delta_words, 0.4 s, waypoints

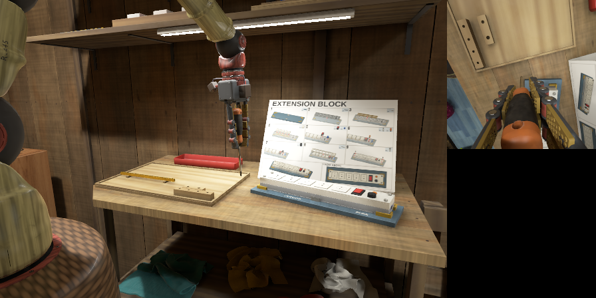R 40 170 881, 6 100 -1, 60 -3 80, 27. Base. Camera 1130, 0 21 98, 100 2 0

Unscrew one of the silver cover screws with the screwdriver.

R right 43 up 5 near 3 tipaway 3 cw 48 tipleft 1 close 27 B500500500
